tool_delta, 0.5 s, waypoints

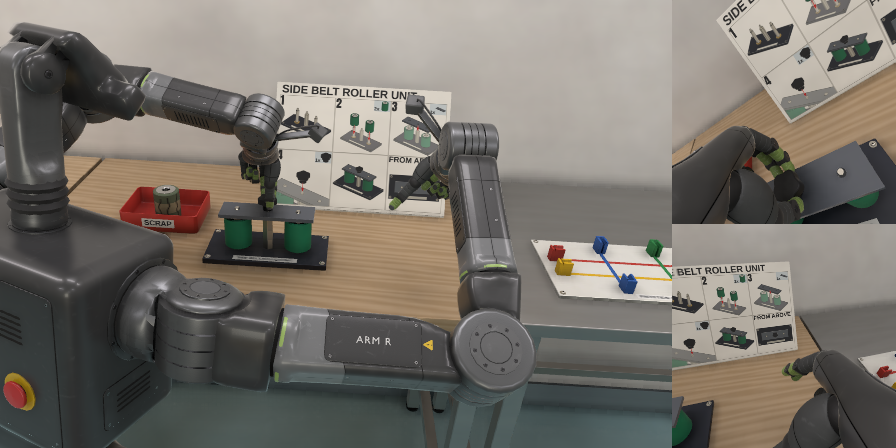R 155 440 903, -48 82 31, 55 0 84, 96, tips 15 -10 124, 23 102 126, 7 104 125, -10 41 66, -21 39 60. L -109 515 1004, 0 100 0, 12 0 -99, 27, tips 17 -26 124, 24 -66 125, 6 -68 125, -10 -40 60, -21 -39 55. Base. Camera 643, 2 49 87, 100 -5 0

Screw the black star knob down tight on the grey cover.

R499500501500500500500t500500500i500502499m500500501r500500499l500500500 L499500500500499632487t497493498i500503499m500504499r500499496l500498497 B500500500
